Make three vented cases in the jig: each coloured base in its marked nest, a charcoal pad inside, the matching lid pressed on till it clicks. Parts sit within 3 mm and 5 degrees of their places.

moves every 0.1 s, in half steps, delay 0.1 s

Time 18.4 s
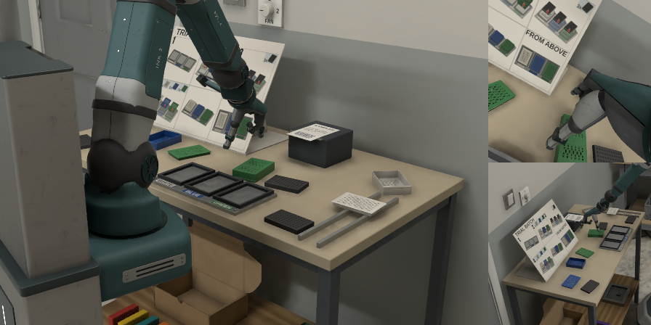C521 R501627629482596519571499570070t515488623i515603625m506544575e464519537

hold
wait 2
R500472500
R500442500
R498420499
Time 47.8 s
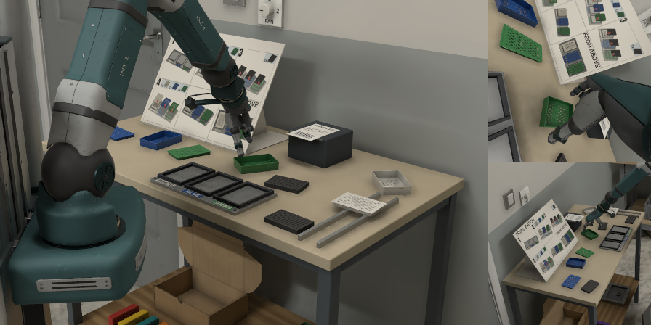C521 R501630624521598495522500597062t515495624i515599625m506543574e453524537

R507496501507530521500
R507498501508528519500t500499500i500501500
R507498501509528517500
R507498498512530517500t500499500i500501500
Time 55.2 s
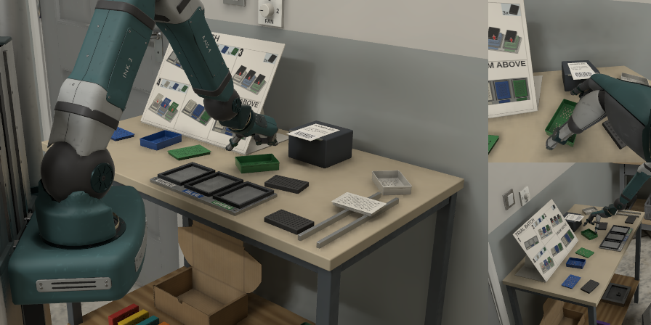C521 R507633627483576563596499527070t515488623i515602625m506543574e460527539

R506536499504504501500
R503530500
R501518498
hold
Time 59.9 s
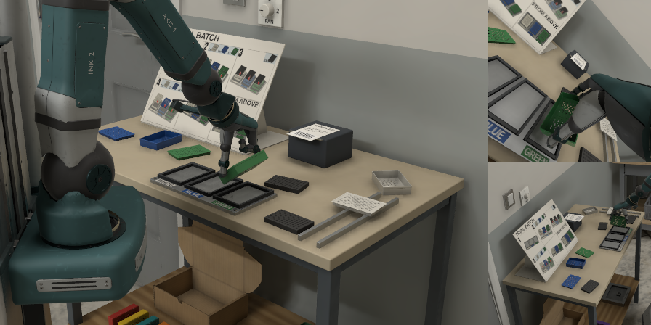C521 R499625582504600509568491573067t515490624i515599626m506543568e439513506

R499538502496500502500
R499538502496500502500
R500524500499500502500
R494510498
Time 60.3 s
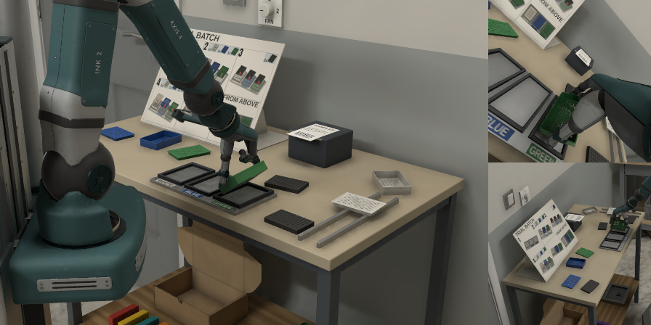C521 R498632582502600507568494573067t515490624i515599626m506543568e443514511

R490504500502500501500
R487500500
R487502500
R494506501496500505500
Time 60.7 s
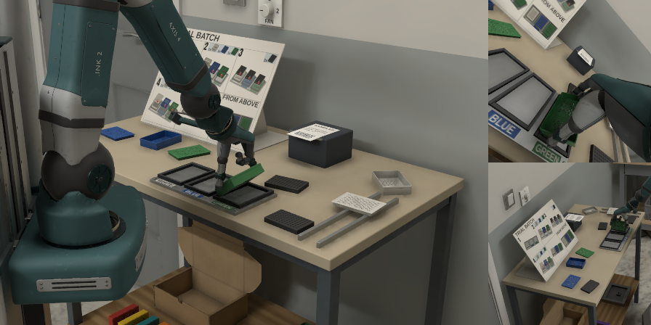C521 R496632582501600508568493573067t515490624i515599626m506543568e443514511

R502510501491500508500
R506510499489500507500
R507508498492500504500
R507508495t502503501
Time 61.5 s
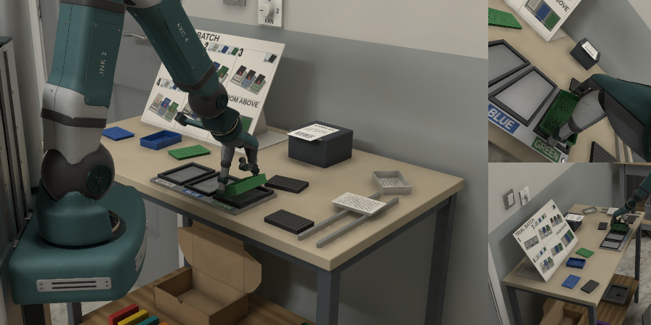C521 R498636581497600501568501574067t515490624i515600625m506543568e446515514

R504510495
R507510495498500499500
R511510496
R510506497498500499500
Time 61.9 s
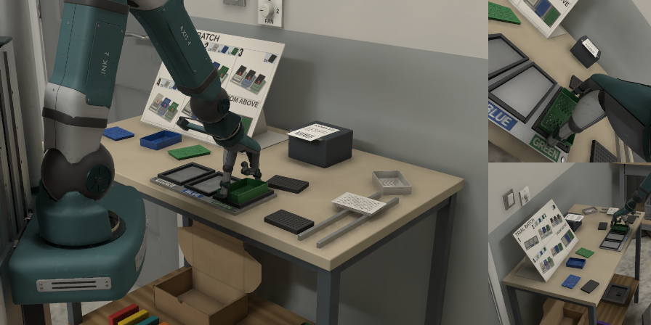C521 R499638580498600500568502573067t515490624i515600625m506543568e447515515

Rt499504501
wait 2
Rt499502501i500498501
Rt501500500i499500500
R500500500t500498499i500502499
Rt500497499i500503499
Ri501504499
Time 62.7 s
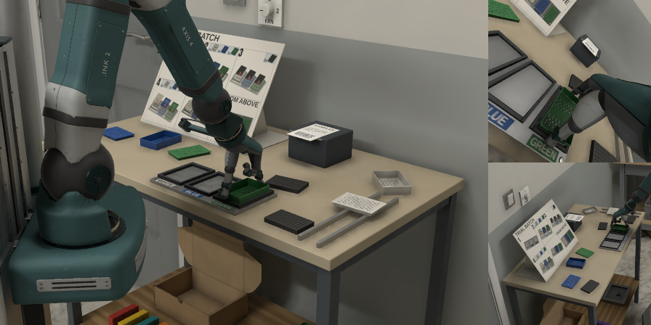C521 R500638580498600499568502574069t516489623i515600625m506543568e448515516

Ri500503499
Ri500502499m500500502
Rt500501500m500500504
Rm500500505
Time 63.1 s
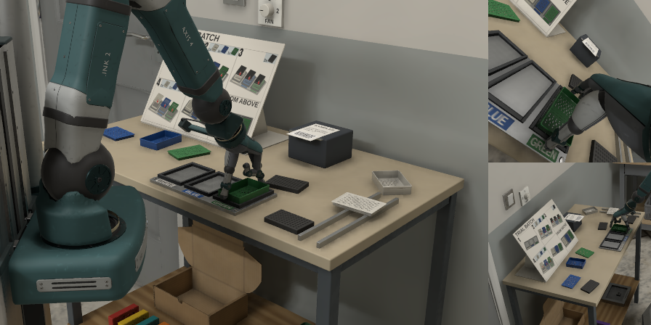C521 R500638580498600499568502573073t516486622i515605624m506543570e448516516

Rt499502501i500501500m500500504
hold
hold
Rm500500501
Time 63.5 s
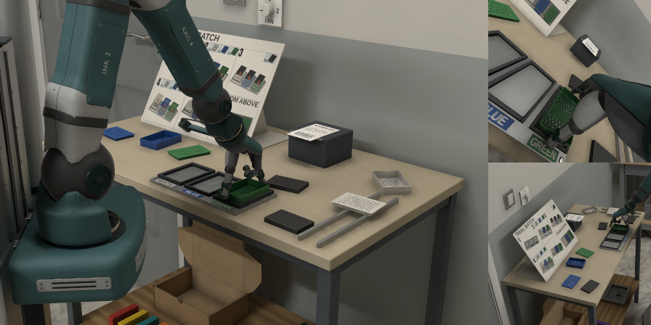C521 R500638580498600499568502573072t515488623i515606624m506543574e448515516

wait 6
R500498500
hold
hold
hold
hold
R501474498
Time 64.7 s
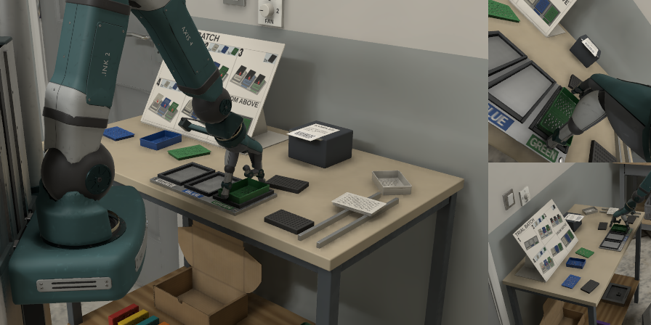C521 R500638580498600499568502573072t515488623i515606624m506543574e448515516

R506452499501502498500t500501500i500499500
R523456503508508496500
R543474506516514492500t500502501i500498501
R561488510521518489500
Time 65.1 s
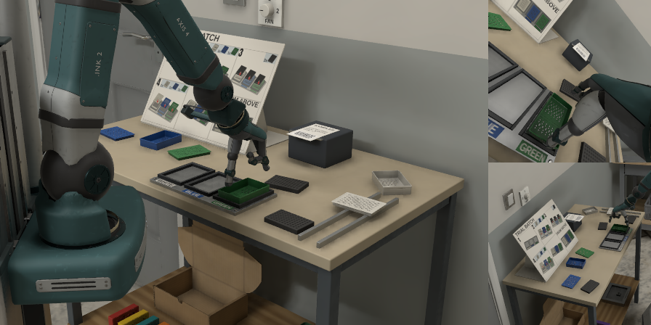C521 R504630580500600504571497571070t515489623i515604624m506543574e444514512

R574492510523520487500t500503501i500497501
R587494513521522489500
R596496514522522492500t500503501i500497501
R600498515519522495500t500507502i500494502m500500499
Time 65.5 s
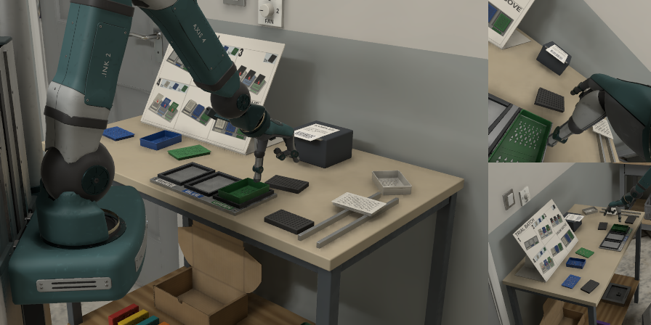C521 R521628584509598519580481557066t515492624i515601625m506543574e450516515

R603498515516522500500t500505500i500496500m500501500
R604500516513522503500t500508502i500491502m500500499
R606500515511522506500t500500499i500500499m500500501
R606500515510522510500t500500499i500499500
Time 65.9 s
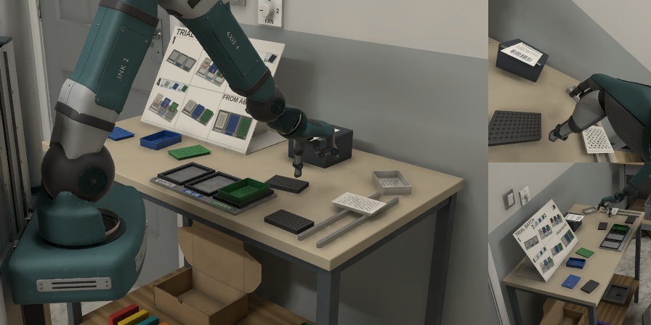C521 R545628589512595529589477539055t515499626i515594627m506544574e465522523

R604500516508522512500t500510501i500490501m500500498
R604500516509522515500t500500499i500500499m500501500
R603500515508524519500t500507501i500493501m500500498
R597500513507524521500t500496498i500505498m500500501
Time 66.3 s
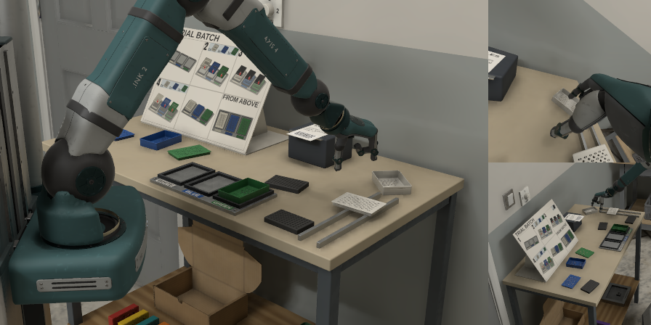C521 R565628593506594533596485525050t515503626i515590627m506544573e475528527

R587500513507522521500t500504500i500496500m500499500
R567500509508520516500t500495499i500506499m500500501
R546500506506514512500t500497499i500503499m500500501
R524500501
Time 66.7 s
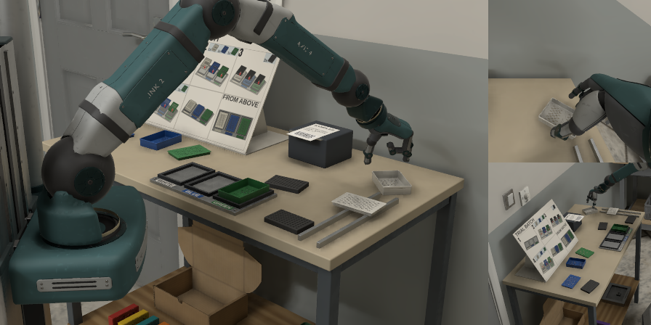C521 R581628596498593537600499509051t515502625i515592626m506543574e486538531

R511500499502502501500t500499500
hold
hold
hold
hold
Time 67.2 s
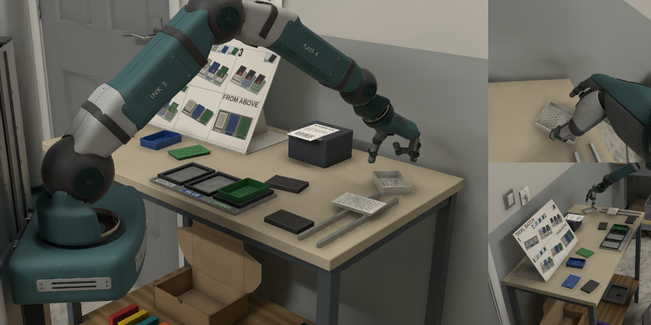C521 R583628596497593537600500507054t515500625i515593625m506544574e488541531

R501520498
R503538500498498499500
R503546500
R502540501
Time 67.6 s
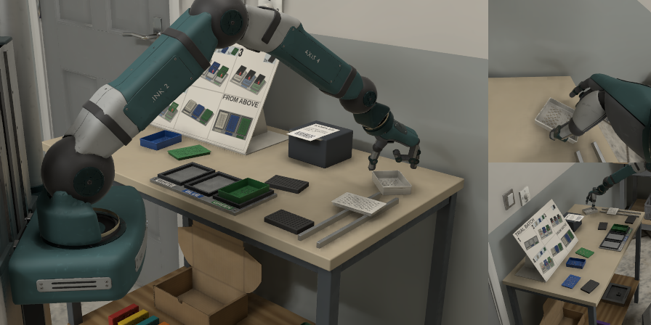C521 R583633596497593537600500508054t515500625i515593625m506544574e489542532

R500534500
R500528500
R500516500
hold
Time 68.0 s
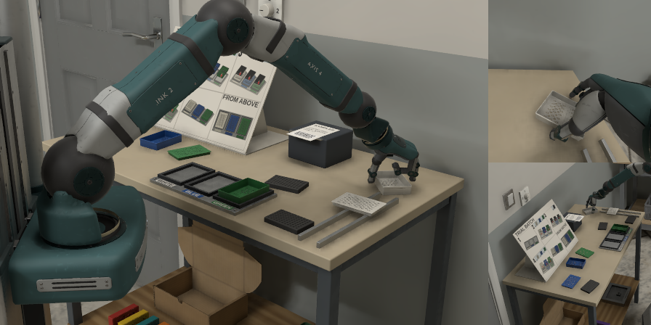C521 R583640596497593537600500508054t515500625i515593625m506544574e491546534

hold
Rt500504500i500493501
R500500500499500502500
Ri500494500
Rt500504500i500497500
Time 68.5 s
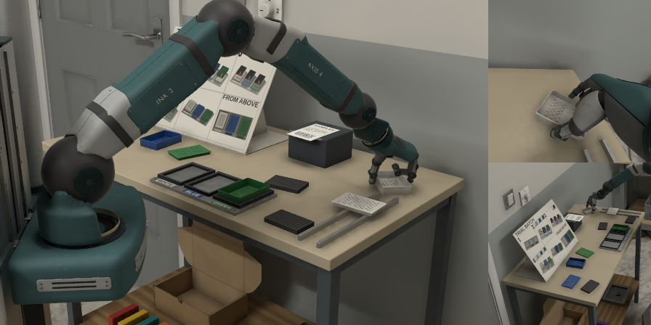C521 R583640596497593536600500508048t515503625i515588626m506544574e492546534

Ri500497500
Rt500504500i500496500
Rt500503500
Rt500499500i500501500
Rt500503500i500498500m500500499
Ri500497500m500500497
hold
Rt500503500i500496500m500500497
Rm500500497
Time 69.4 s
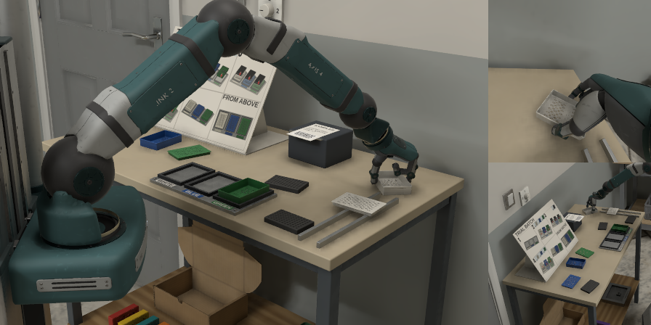C521 R583640596497593536600500508042t515507625i515584626m506544572e492546534

Rm500500497
Rt500504500
R500498500498498499500
R500498500493492499500
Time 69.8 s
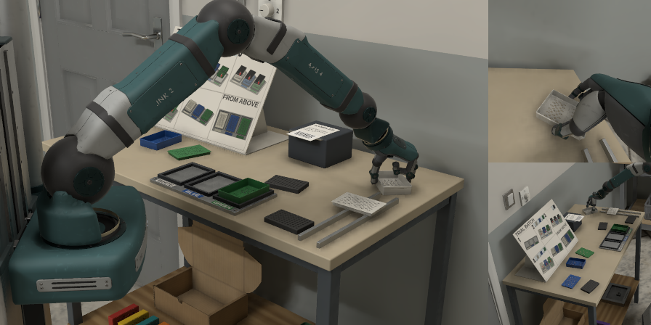C521 R583640596497593536600500508042t515507625i515584626m506544569e492546534

R502498501486484499500
R500500503480476497500
R501498506478472495500
R499498504478470493500
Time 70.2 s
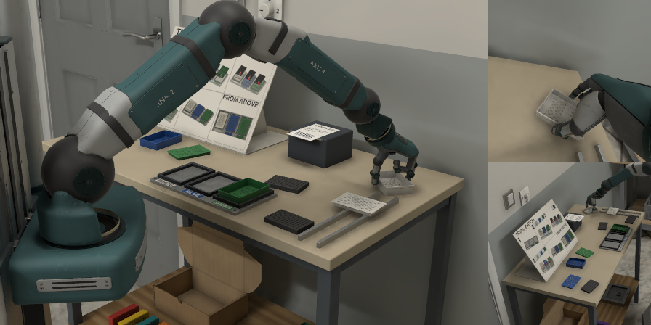C521 R584640597495597522597500524042t515507625i515584626m506544568e493548535

R499500504478470493500
R499500504479470494500
R499500504481470492500
R498498503482470491500
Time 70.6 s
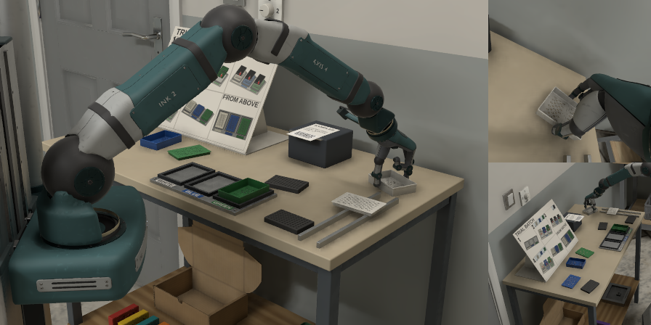C521 R583640597497600505589500546042t515507625i515584626m506544568e493549536

R498498503482470488500
R498500503483470486500
R498502503483470486500
R498500503483470486500
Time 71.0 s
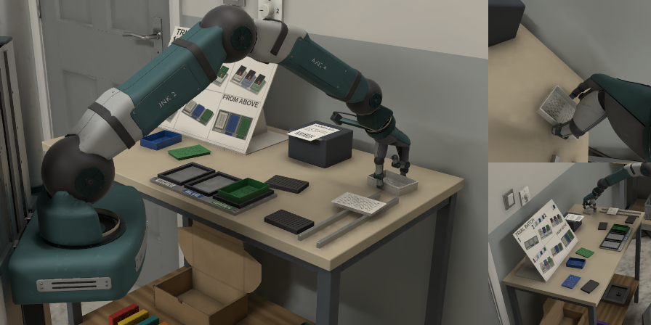C521 R583640597506600493578500563042t515507625i515584626m506544568e493549537

R496500502484472485500
R496500502485472483500
R495500503485472483500
R495500503486472482500
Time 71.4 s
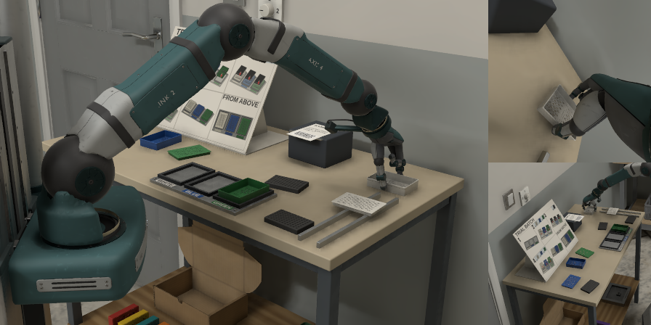C521 R583640597520597484562500578042t515507625i515584626m506544568e492549537

R494500501486472479500
R494502498486472479500
R496504499487474477500
R496502499489476476500
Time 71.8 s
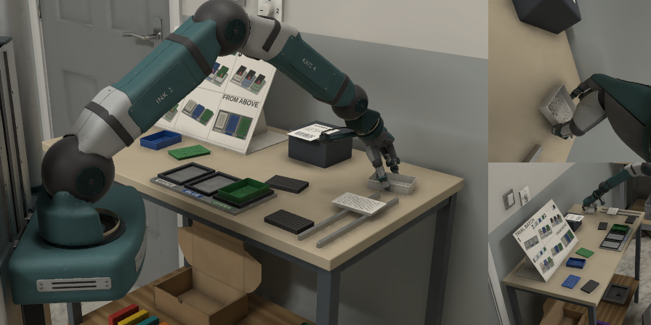C521 R583640597538590481544500590042t515507625i515584626m506544568e490547537

R496502499490476474500
R496504499491478473500
R496504499491480473500
R496502499493482474500
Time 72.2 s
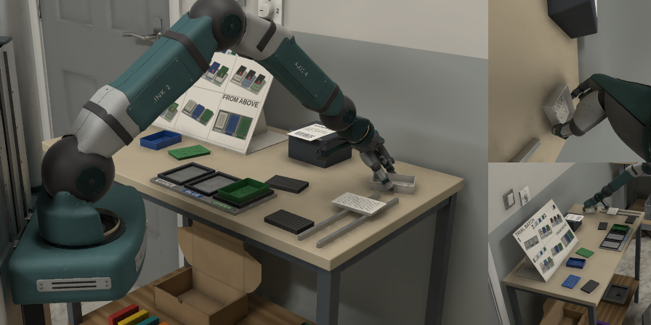C521 R583640597559579483528500596042t515507625i515584626m506544568e488545537

R496502499495488481500
R498502499497494490500
hold
hold
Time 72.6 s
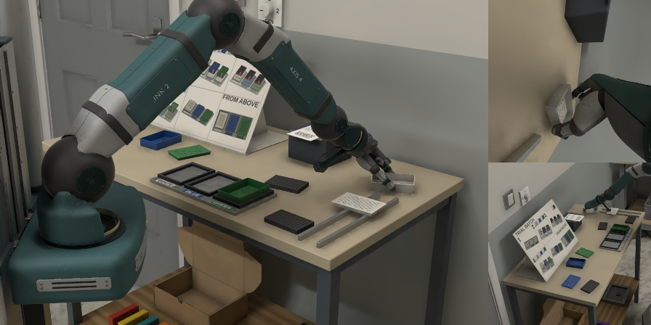C521 R582640597569571485521500598042t515507625i515584626m506544568e487544537

R500498500t499502500i500497500
Rt500501500i500499500
R500496500t500499500i500501500
Rt500497500i500504500
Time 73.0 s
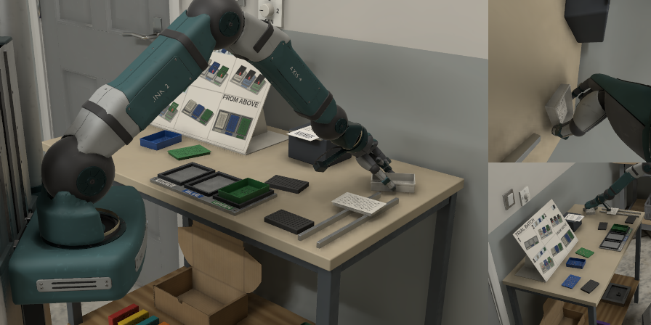C521 R582640597569571485521500598042t515506624i515584626m506544568e487544537

R498498499t500495500i500505500
Rt500492500i500509500m500500503
Rt500496500m500500504
Rm500500504
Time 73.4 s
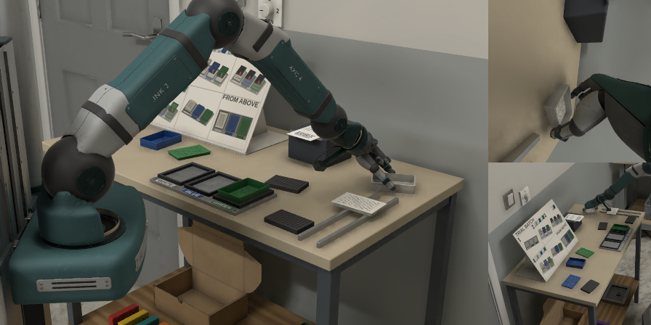C521 R582640597569571485521500598052t515500625i515591626m506543570e487543537

Rm500500503
hold
R500496500
R500474500m500500501
R500456500500502503500t500499500i500501500
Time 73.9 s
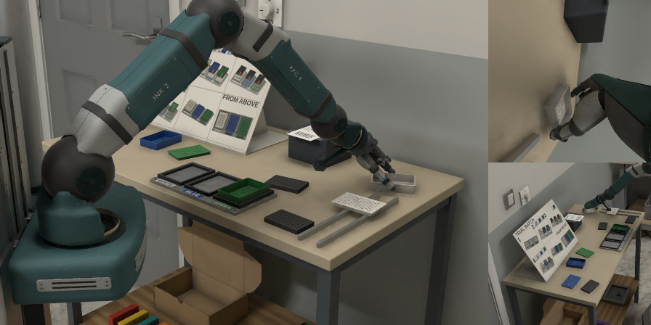C521 R582639597569571485521500598054t515500625i515594626m506543574e486542537

R503458500504508511500
R506474499507514521500t500498500i500501500
R507484501507518526500i500501500
R504488501509522527500t500498500i500502500
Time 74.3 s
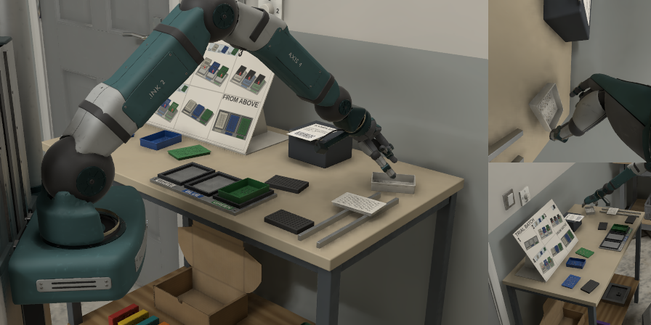C521 R583632597560578483528500596056t515499625i515595626m506543574e485541535

R504490501510524529500i500501500
R504492501510524526500t500498500i500501500
R506494499511526524500t500499500
R504494498513526523500t500499500i500501500
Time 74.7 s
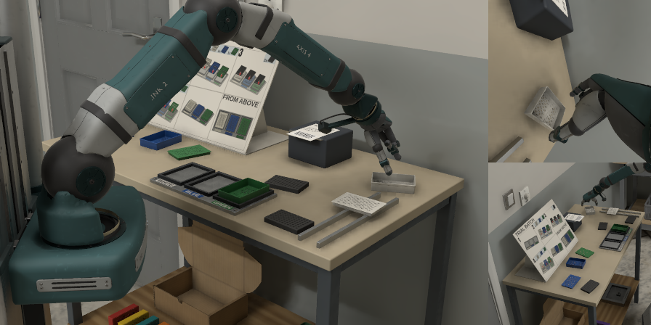C521 R583630597541589481542500591058t515497624i515597626m506543574e487542536

R504494498514528521500i500501500
R504496498514528521500t500499500i500502500
R506496499514528518500i500501500
R506496499515528517500t500499500i500501500
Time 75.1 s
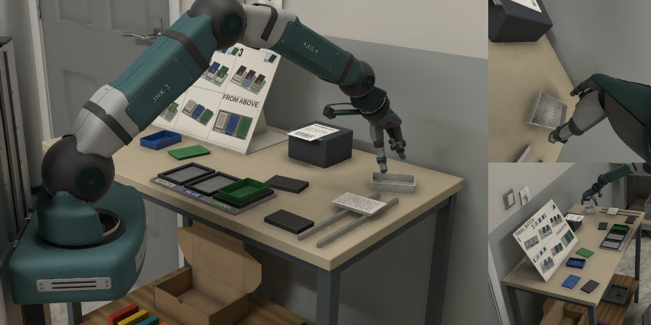C521 R583630597522596484560500580060t515496624i515598626m506543574e489544536

R504496498516530515500
R502498497516530515500t500498500i500501500
R502498497517530514500
R502498497518530512500i500501500
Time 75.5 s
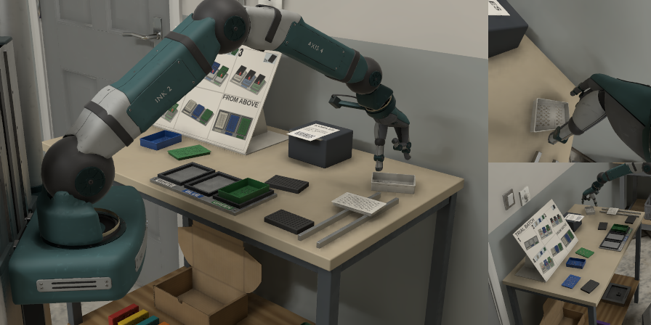C521 R583629597507599492576500565062t515494624i515600625m506543574e490545535

R502498497517530511500
R502498497517530511500t500499500i500501500
R501498496520530511500
R501498496519530508500i500501500
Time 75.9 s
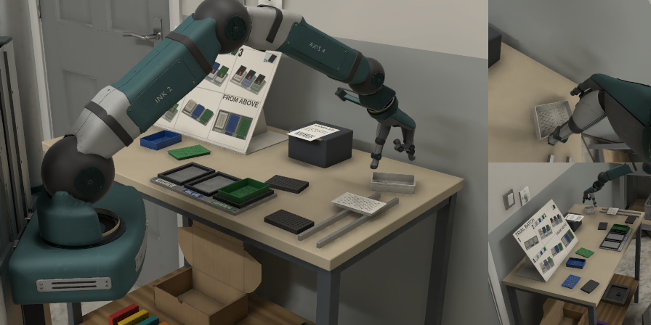C521 R583629597497600505589500546065t515493624i515601625m506543574e490545535

R501498496521528506500
R501498496522528505500t500499500i500502500
R499500494523528506500
R499500494523528506500t500498500i500502500
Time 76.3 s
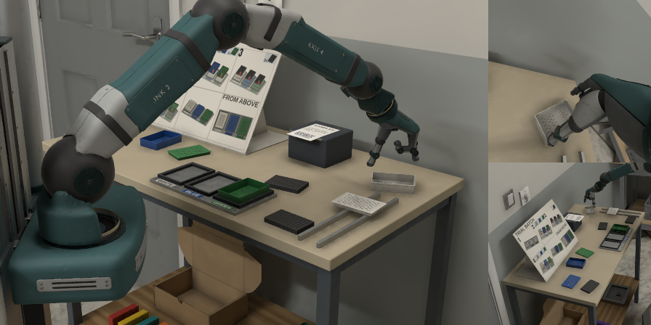C521 R583628597495597522597499525066t515492624i515602625m506543574e489543533

R501500496525528504500
R501500496526526503500t501498499
R499500494526526500500i500502500
R499500494528524500500i500502500
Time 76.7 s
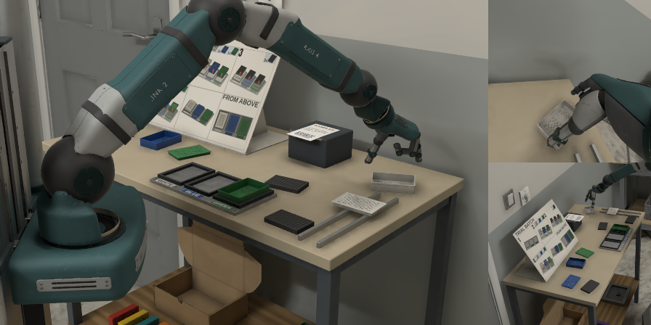C521 R584628597500590543600500501069t515490623i515603624m506543574e488540531

R498500496530524498500t500499500
R498500496529522495500t500498500i501501500
R498500496527518495500t500499500
R498500496521514496500i500501500
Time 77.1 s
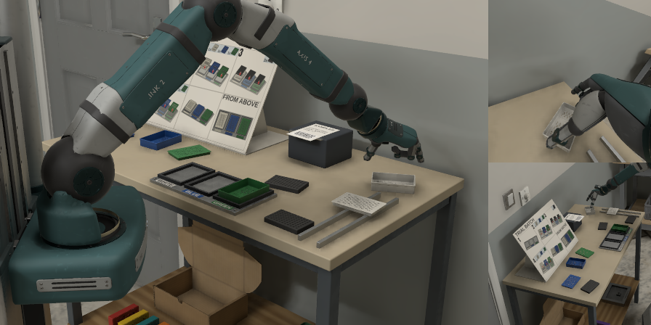C521 R584628597509580559599499486071t515488623i515605624m506543574e486539530

R500502497512508497500
hold
hold
hold
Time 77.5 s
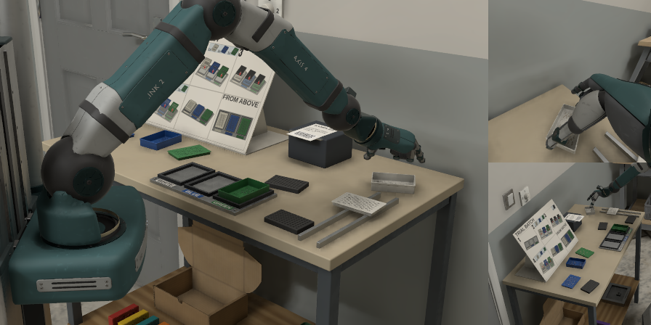C521 R584628596514574566598499479072t515488623i515606624m506543574e486538530

hold
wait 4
R500518500
R503538500503502500500
R503546500
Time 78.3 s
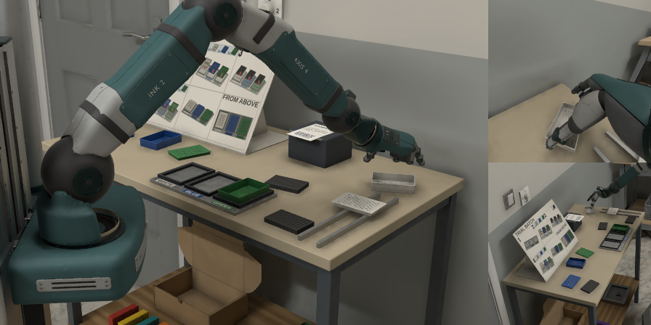C521 R584630596514574566598499479072t515488623i515606624m506543574e487539530

R501542498
R500534500
R500526500
R500516500
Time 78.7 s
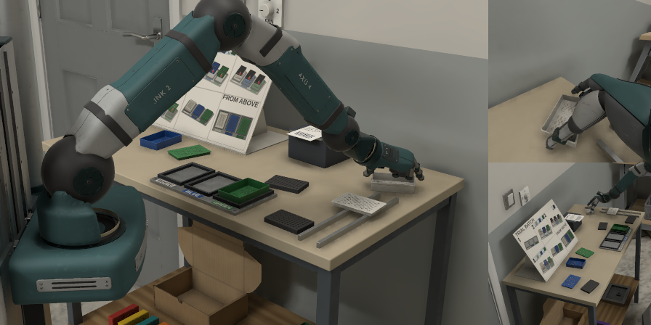C521 R584639596515573567598500479072t515488623i515606624m506543574e490544532

hold
hold
Rt500509501i500490502
hold
Rt500508501i500491501
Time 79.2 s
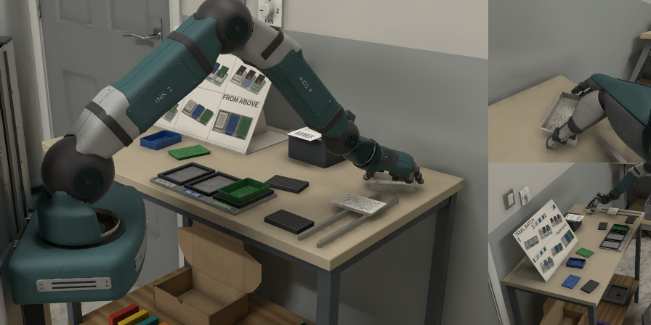C521 R584640596515573567598500479066t515492624i515601625m506543574e491545533

Rt500504501i500496501m500500499
Rt500505502i500495502m500500497
hold
Rm500500497
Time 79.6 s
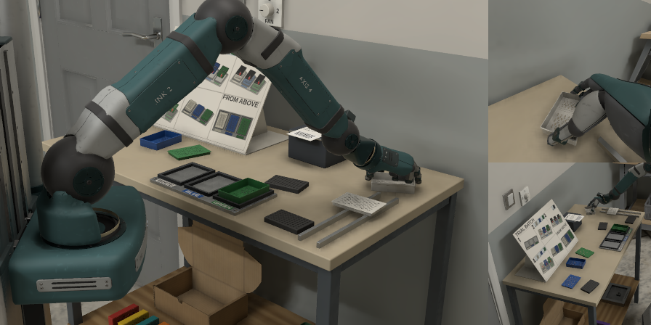C521 R584640596515573567598500479065t515492624i515601625m506543572e491545533

Rm500500497
hold
hold
R500498500
R500496500
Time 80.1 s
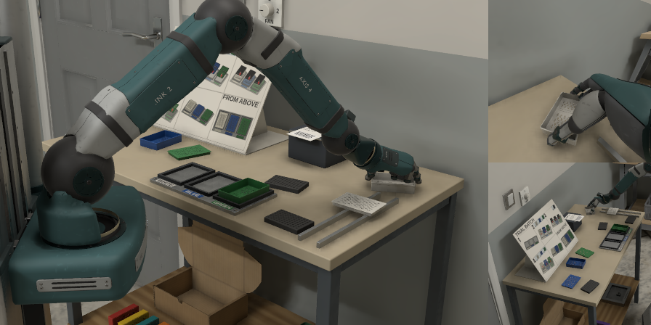C521 R584640596515573567598499479065t515492624i515601625m506543569e491545533

hold
R500498500
R500496500
R500492500
